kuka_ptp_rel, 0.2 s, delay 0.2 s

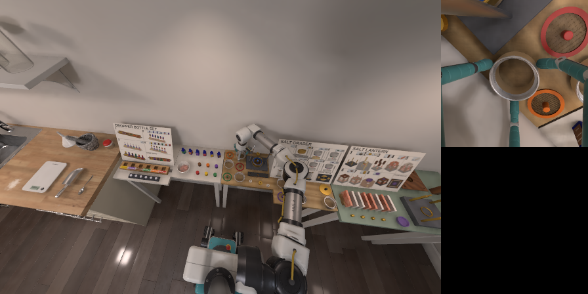R joints 94 16 -106 57 -87 74 111, 700 -52 886, 13 -5 -99, -34 94 -9, 75, tips 0 -44 199, 38 22 199, -38 22 199. Torso joints 359. Base. Camera 79 6 1873, 56 9 -82, 16 -99 0

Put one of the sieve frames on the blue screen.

PTP_REL {A1 1.54, A2 0.47, A3 0.22, A4 1.82, A5 0.16, A6 1.35, A7 0.08}
GRIP(56.4)
SET_thumb({thumb_x 0.0, thumb_y 1.2, thumb_z -0.6})
SET_index({index_x -1.2, index_y -0.6, index_z -0.6})
SET_middle({middle_x 1.3, middle_y -0.6, middle_z -0.5})
